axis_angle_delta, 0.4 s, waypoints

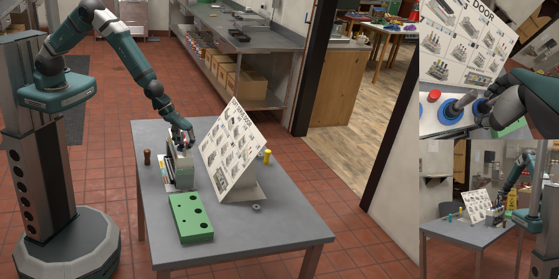R 682 0 1021, 3 0 -100, 100 -3 3, 38, tips 15 20 124, 21 73 125, 4 73 125. Base. Camera 1193 -1086 1714, -30 82 -49, 92 38 7

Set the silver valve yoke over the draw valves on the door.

position: -1.0 0.5 8.2; gripper: 3.8; thumb: 0.0 0.0 0.0; index: 0.0 0.1 0.0; middle: 0.0 0.0 0.0
base: 0.0 0.0 0.0
